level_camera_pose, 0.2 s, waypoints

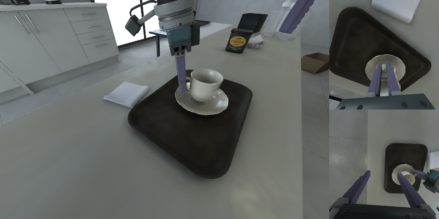R 162 14 109, 0 100 0, -76 0 65, 80. L 50 172 261, 20 98 1, -4 0 100, 12. Camera 240, 0 72 69, 100 0 0
R540504277500600500424500565080 L512543315520598501496500600012

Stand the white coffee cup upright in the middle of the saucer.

L513545315521598501496500600000
